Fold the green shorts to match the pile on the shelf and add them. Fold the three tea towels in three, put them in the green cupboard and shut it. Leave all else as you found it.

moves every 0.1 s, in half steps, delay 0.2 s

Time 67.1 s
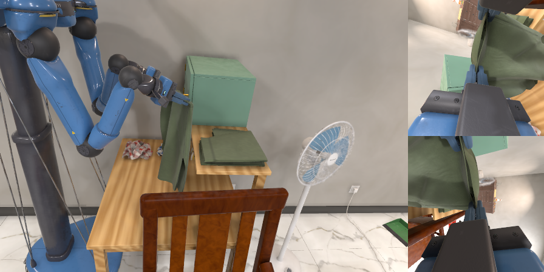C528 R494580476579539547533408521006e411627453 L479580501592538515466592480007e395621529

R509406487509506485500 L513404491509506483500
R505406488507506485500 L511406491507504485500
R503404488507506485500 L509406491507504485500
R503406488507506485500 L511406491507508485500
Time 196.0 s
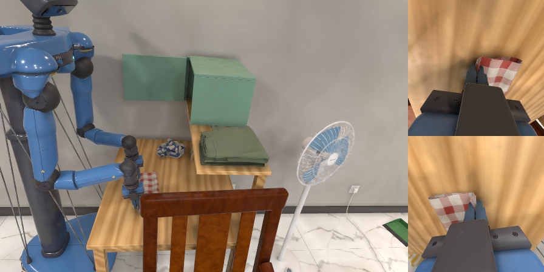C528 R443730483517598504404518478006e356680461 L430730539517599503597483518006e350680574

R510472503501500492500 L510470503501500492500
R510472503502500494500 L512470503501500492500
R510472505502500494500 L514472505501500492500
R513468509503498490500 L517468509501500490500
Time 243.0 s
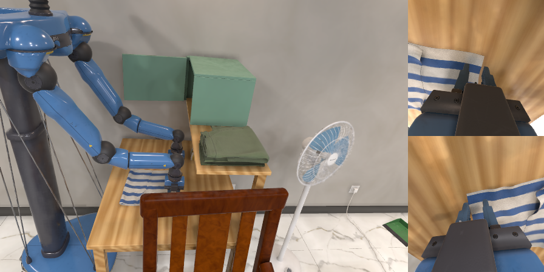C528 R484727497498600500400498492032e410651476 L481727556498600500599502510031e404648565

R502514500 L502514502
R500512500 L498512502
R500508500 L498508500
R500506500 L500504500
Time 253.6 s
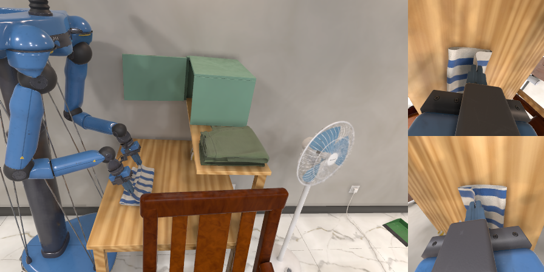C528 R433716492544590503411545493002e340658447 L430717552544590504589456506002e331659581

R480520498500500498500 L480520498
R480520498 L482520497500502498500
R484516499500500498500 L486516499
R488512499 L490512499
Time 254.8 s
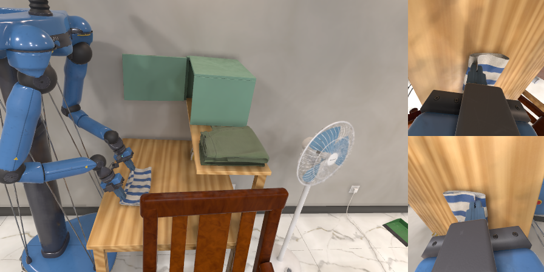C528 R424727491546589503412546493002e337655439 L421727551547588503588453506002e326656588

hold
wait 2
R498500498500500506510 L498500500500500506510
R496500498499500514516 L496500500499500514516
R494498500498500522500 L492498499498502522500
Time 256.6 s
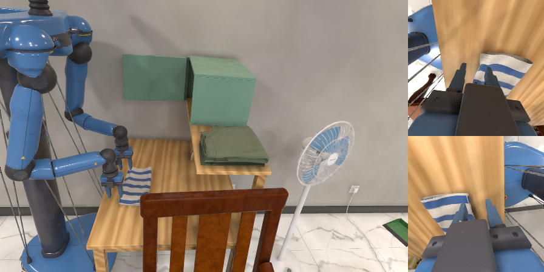C528 R414723491510600501401510492044e341658448 L412724549510600501599490505044e333660581

R518498501 L518500501
R510500501 L508500501
hold
hold
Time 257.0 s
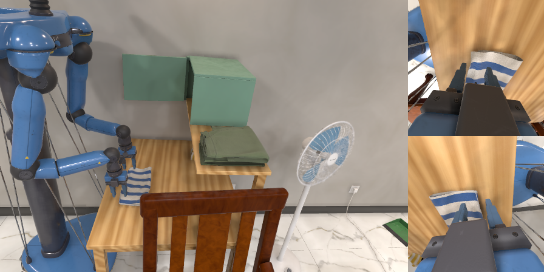C528 R420723492511599501401511492044e344659451 L417723549512599501599488505044e336661579

hold
hold
R502506500500500500503 L502506500
R502512502500498500506 L502512502500500500506
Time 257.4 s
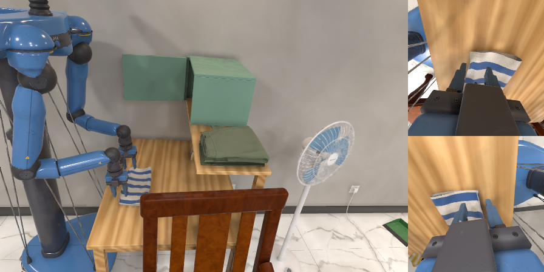C528 R420723492511599501401511492044e345660451 L417723549512599501599488505044e336661578

R504520502500496502500 L502518502500500502500
R506524502500494502500 L504524502
R504522502 L502524502500500502500
R502518500 L500520500
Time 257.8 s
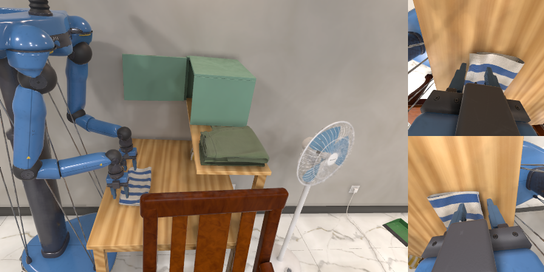C528 R421727492510599501401510490050e346660452 L418727549511599501599489505048e337661578

R500514500 L500514500
R500510500 L500510500
R500506500 L500506500
R500504500 L500504500
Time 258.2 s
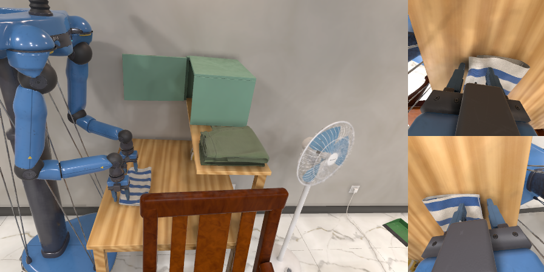C528 R421730492510599501401510489050e346660452 L418730550510599501599490505050e338661577

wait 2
R500500500
hold
R500500500500500500493 L500500500500500500492
hold
R502500500500500500486 L502500500500500500485
R504500500 L504500500500500498500
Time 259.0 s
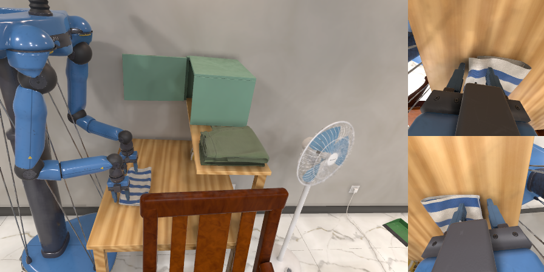C528 R421731492510599501401510489050e346660452 L418731550510599501599490505050e338661577

R508500501500500498479 L508500499500500498483
R508500501 L508500501500500498500
R508500501500500498477 L508500501500500498490
R508500499 L508500499500500498490
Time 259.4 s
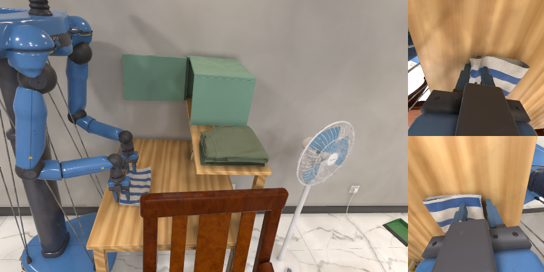C528 R422731492511599501401511489038e347660453 L419731550511599501599489505028e338661577

R508500499502500498490 L508500499500500498495
R508500501502500498490 L508500501500500498500
R508500501500500498495 L508500501500500498494
R508502501 L508502501500500498500
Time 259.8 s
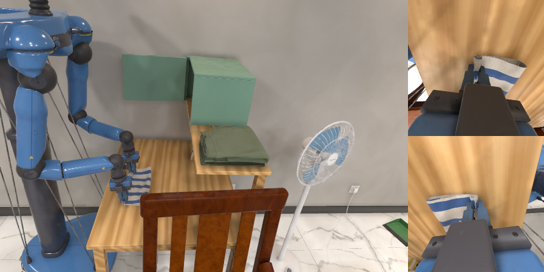C528 R424731492512599502401512489013e348661454 L421731550513599501599487505013e339661577

R508502501500500498494 L508502501500500498495
R506500502 L506502500500500498495
R504502500500500498494 L504502500500500498495
R502502500500500498494
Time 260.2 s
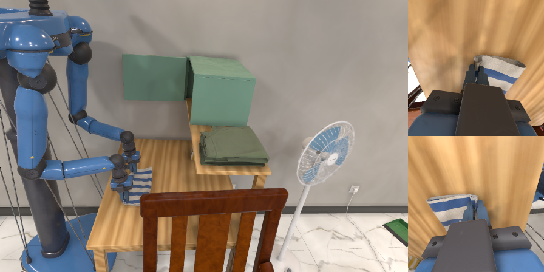C528 R426731493514599501402514489011e348661454 L423731550514599500599486505009e340662576

R500500500500500500494
hold
hold
hold
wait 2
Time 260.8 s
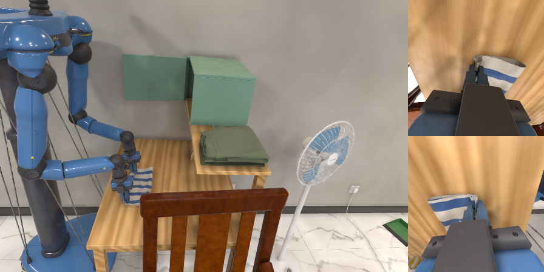C528 R426731493514599501402514489011e348661454 L423731550515599500599485505009e340662576

hold
L500500500
R502494500500500498500 L502496500500500498500
R504488502502500496500 L504488502502498496500
R506480502502500494500 L506478502502498494500
R508472501501500492500 L508472501499500492500
R508470503501500490500 L508470503499500492500
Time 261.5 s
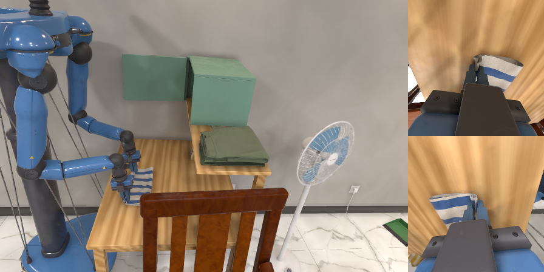C528 R427729493516599502402516489011e348661454 L424729550517599501598483506009e339661577

R508472503499500492500 L508472503501498492500
R510472503499500492500 L510472503501498492500
R512470505501500492500 L512472505501498492500
R514470505501498490500 L515470507501498490500
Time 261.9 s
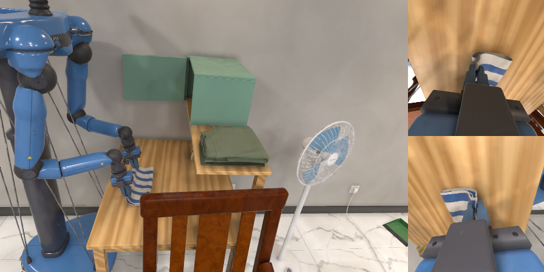C528 R429722494524597502403524490011e346660452 L426722551524597502597476506009e337661578

R521466506501498488500 L519466509501498488500
R527460512501496484500 L523458510501496484500
R531454514500494480500 L527454512501492482500
R533452516502494478500 L531454514501492482500
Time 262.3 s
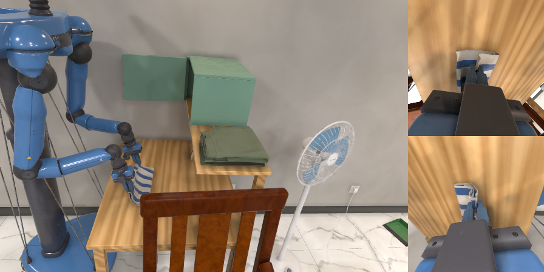C528 R433716495531595503406531489011e346660452 L429716552531595503595468508006e336661578

R533454516502492478500 L531454514501494482500
R533454516500492480500 L531454514501494482500
R533456516501494482500 L529456514501494484500
R527464512501496484500 L525464512501496486500
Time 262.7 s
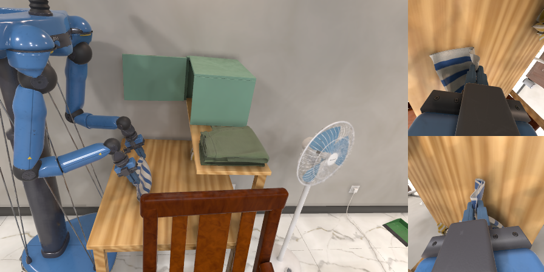C528 R440705498546589507413546484011e346660451 L436705555544589505589455513006e335660578

R519474509501496488500 L519474509499496490500
R508486505 L508486503500498494500
hold
hold
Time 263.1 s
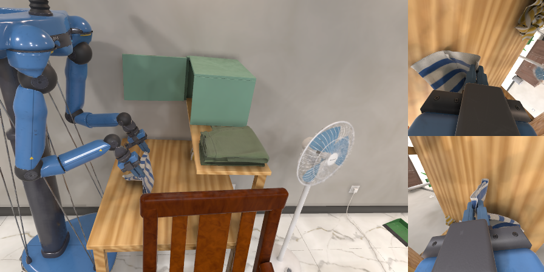C528 R445698501555583509419555481011e348660451 L441698557553585506583447515006e335660577

hold
hold
hold
hold
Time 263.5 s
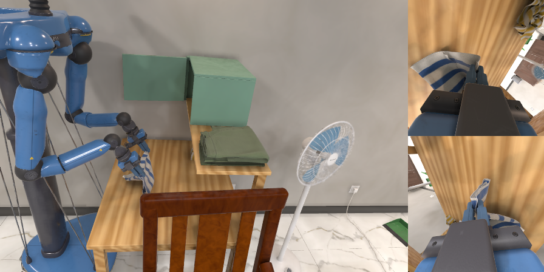C528 R445698501555583509419555481011e348660451 L441698557553585506583447515006e335660577

hold
hold
hold
R508502501500498500500 L500502498500496502500
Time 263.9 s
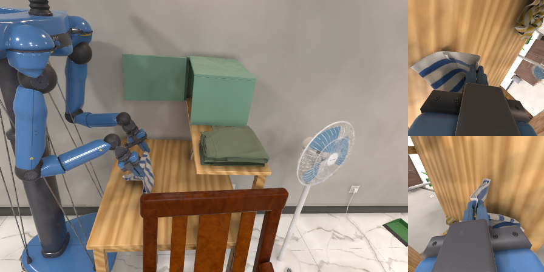C528 R445698501555583509419555481011e348660451 L441698557553585506583447515006e335660577

R518504505500496500500 L500504496500494502500
R527506506502492502500 L500504494500492504500
R533508508502490504500 L500506494500490504500
R537508509500488502500 L499508492500488504500
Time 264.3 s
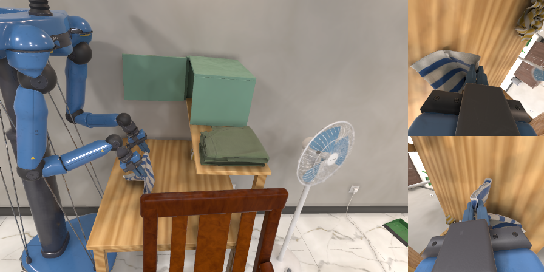C528 R449699502554584511419555479011e350661454 L441699557551586509584448519006e336661577

R537508511500488502500 L497508492500488504500
R535508509502488502500 L497508490500490506500
R533510508502488504500 L495510490500488506500
R526516500500488504500 L493514486500486504500
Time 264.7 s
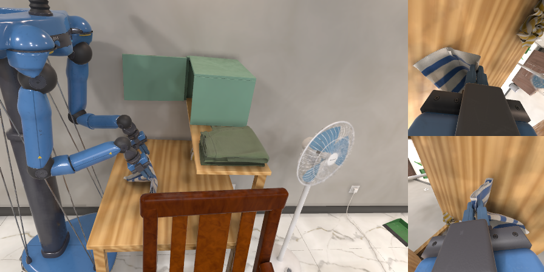C528 R456701504551584516420554473011e355662458 L440700555548587513583451525006e339661577

R519522493498488504500 L489520483500488502500
R509524487498488504500 L484524479500488502500
R501524484498490504500 L482524477500488500500
R495526480498492504500 L482524477500490500500
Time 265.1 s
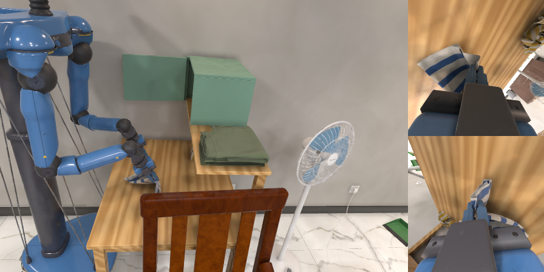C528 R461705503547586521421551465011e360663461 L438704552544588518582453533006e342662577

R492526479496490506500 L482524477500490500500
R492526479496492506500 L482524477498490500500
R490524479496494506500 L481524481498492502500
R486524479496494506500 L481524481498494502500
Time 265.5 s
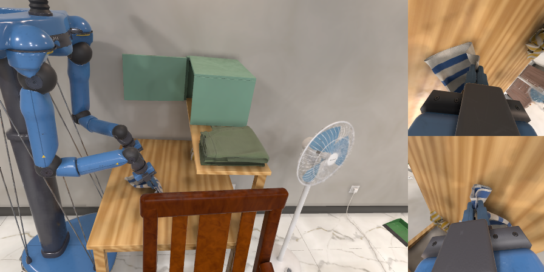C528 R460711499542588522422547459011e360663461 L434710547542588521579453539006e343662579

R486524479496496504500 L481524481500494502500
R484524479496496504500 L481522481500494500500
R482524479496496506500 L481522483498496500500
R483524481497498508500 L481522483498496502500
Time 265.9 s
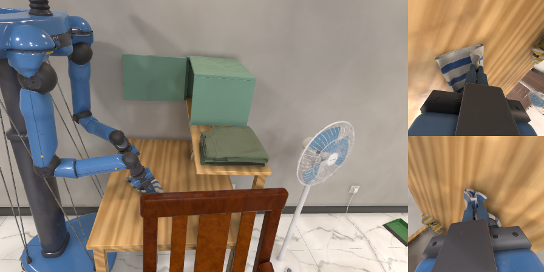C528 R458716494537590522422543454011e358663462 L430715542540589523577454544006e345662579

R485524481496498506500 L481522483500496502500
R487520483496496506500 L485520485500496502500
R489516487496498506500 L487518489
R491514489496500504500 L487514491
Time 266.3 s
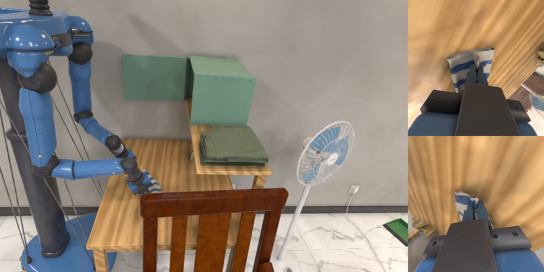C528 R454722490532593520421538451011e357663462 L426720539539589524576454546006e346662580

R491514491496500504500 L489512493498500500500
R491514493496500506500 L491512493
R491512493496500506500 L489512493498500502500
R491512491496500506500 L489512493
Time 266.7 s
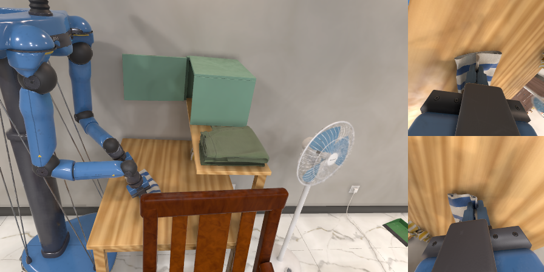C528 R451726487527595518420533450011e357663462 L423724537538589524576455547006e346662580

R491514493496500506500 L491512493
R494512494496500504500 L494510494
R496508496496500502500 L496506496
hold
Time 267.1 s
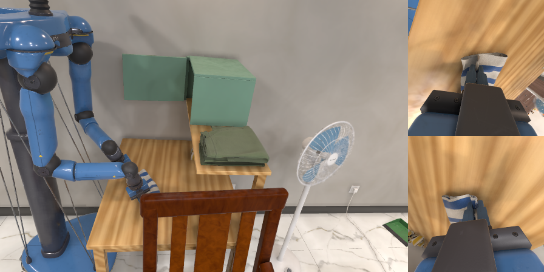C528 R450728486524596515419528449011e358663462 L422726535537590523576456548006e347662580

R498500498 L498500498
hold
L500500500
hold
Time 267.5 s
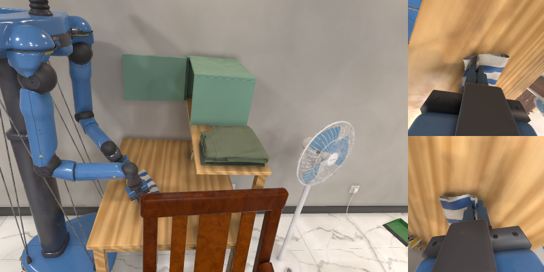C528 R449729485523596514418527449011e358663462 L421727535537590523576456548006e347662580

hold
L502500502498500502500
L504500504496500506500
L506498504495502508500
L508498503495502508506
L506500504493502513500
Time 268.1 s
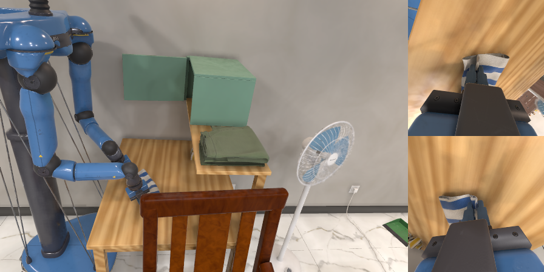C528 R449729485523596514418527449011e358663462 L422727535535591522577458548006e347662580

L504500504491502517516
L498500498487500519500
L489500493486500523506
L481500489486500523500
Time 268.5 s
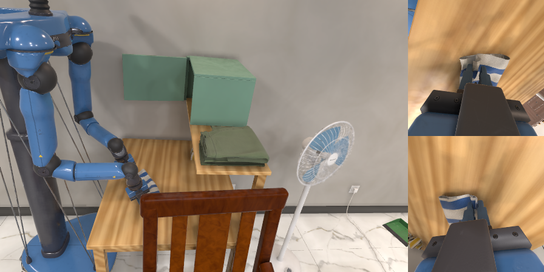C528 R449729485523596514418527449011e358663462 L423727536527595516581469549022e347662578

L479500486487500519503
L477500486491500515500
L475500486495500510500
L477500486496500506500
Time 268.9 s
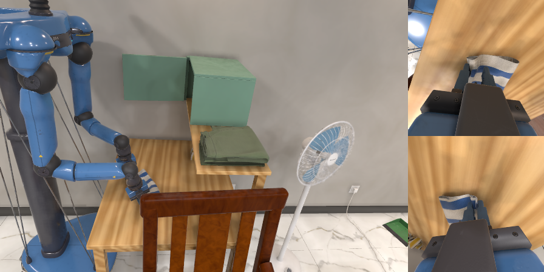C528 R449729485523596514418527449011e358663462 L419727533509599505585489551031e348663576

L479498488498500504513
L487488493
L498480500500500502509
L510482505
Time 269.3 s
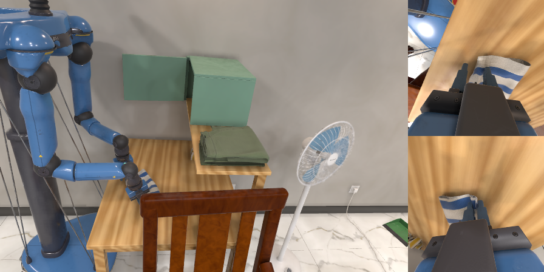C528 R449729485523596514418527449011e358663462 L414727531505600503586494551044e348663576

L519488511500500500503
L519494511
L513498507
L506500506
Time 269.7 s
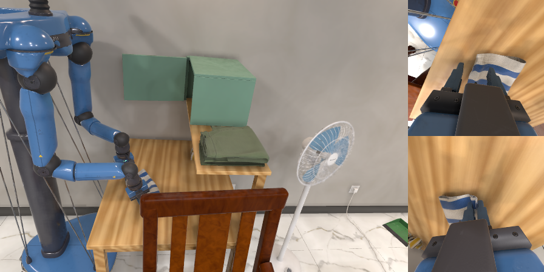C528 R449729485523596514418527449011e358663462 L416723532504600503586495551056e348663576

hold
hold
hold
L500506500
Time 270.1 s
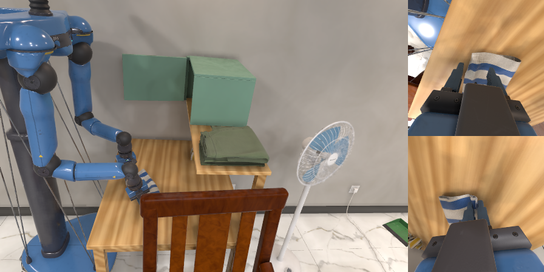C528 R449729485523596514418527449011e358663462 L418723533504600503586495551056e349663575

L502514500
L504520500
L502522502
L502522502
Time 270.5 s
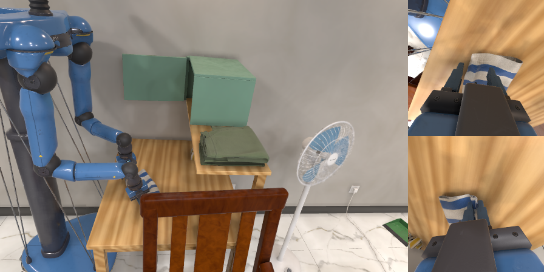C528 R449729485523596514418527449011e358663462 L418726533504600503586495551056e349663575

L500518500
L500514500
L500510500
L500506500
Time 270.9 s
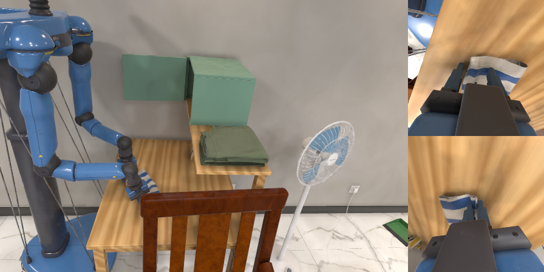C528 R449729485523596514418527449011e358663462 L418730533504600503586495551056e349663575

L500504500
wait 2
L500502500500500500495
L502502500500500500487
L504502502500500498500
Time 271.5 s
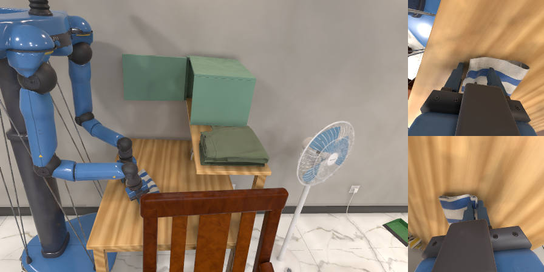C528 R449729485523596514418527449011e358663462 L419731533504600503586495551056e350663574

L508500503500500498480
L508500505502500498500
L506502506502500498490
L506502504502500496500
L506500506502500498490
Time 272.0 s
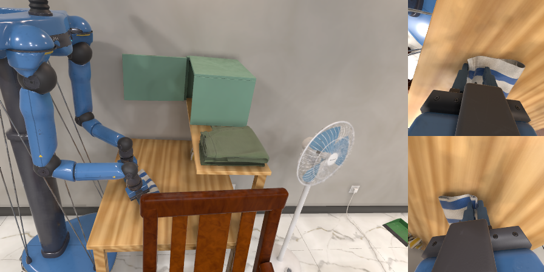C528 R449729485523596514418527449011e358663462 L420731534505600503586494551036e350663574

L506502506502500498500
L508502505502500498492
L508502503
L506502504500500498494
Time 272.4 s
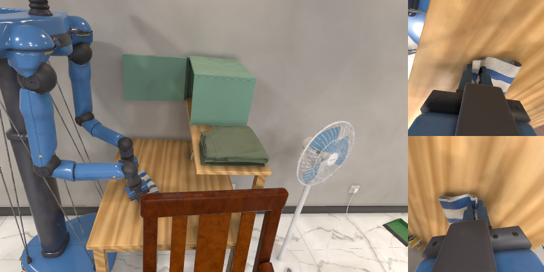C528 R449729485523596514419527449011e358663462 L421731535508600505585491551020e350663574

L506502506
L506504506502500498494
L506504504502500498494
L504502502500500498495
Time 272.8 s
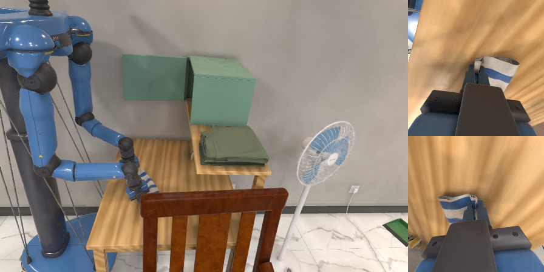C528 R449729485523596514418527449011e358663462 L423731536509599505585490551011e350663574

hold
hold
hold
hold
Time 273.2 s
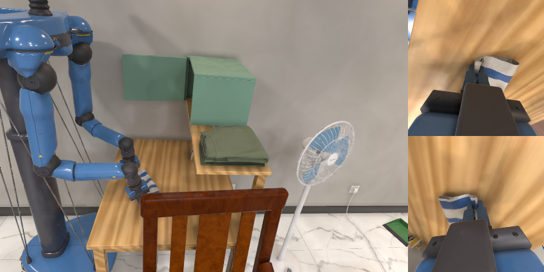C528 R449729485523596514418527449011e358663462 L424731536510599506585488551010e350663574

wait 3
R502496502 L502500502502500498500
R502494502502502498500 L502496502504502496500
R504490502 L502488502504502494500
R504486502502502496500 L504482504505502490500
R504484504504504496500 L504482504505504490500
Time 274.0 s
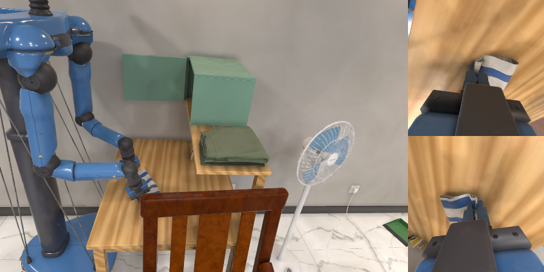C528 R450728485524596515418528450011e358663462 L424731536512599508585485550009e350663574

R502486504504504496500 L504482504505504490500
R502482504504504494500 L504480506507504487500
R502480506505506490500 L506476506509508483500
R504478506505508488500 L507474508510510479500
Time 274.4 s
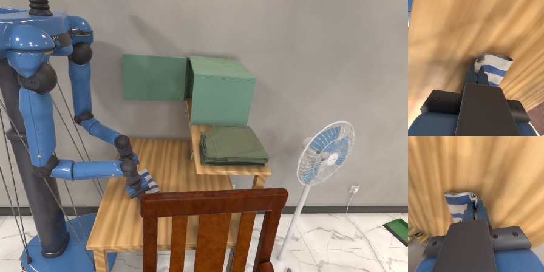C528 R451724486528594517418533453011e356662462 L425726537522597512585475547009e347662577

R502478506505508490500 L505474510510508479500
R502480506505506490500 L505478508509508483500
R500486504505504492500 L502484506507506487500
L502490502
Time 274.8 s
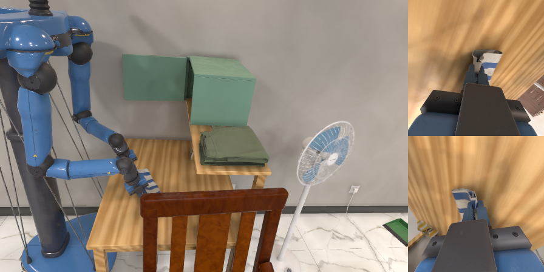C528 R451720488536591518419541459011e352662461 L426721539536592516583461539009e344662580

hold
hold
hold
hold
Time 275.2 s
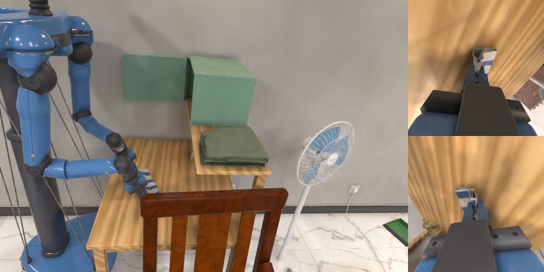C528 R451719488539590519419544460011e350662460 L427719539540590518582456537009e343662581

R502492506500502498500 L504492506500502498500
R505482510500502496500 L511484513502502496500
R505472514502502494500 L519474519502502494500
R507466518503502492500 L526466524502502494500
R507464519503502492500 L526462526502502494500
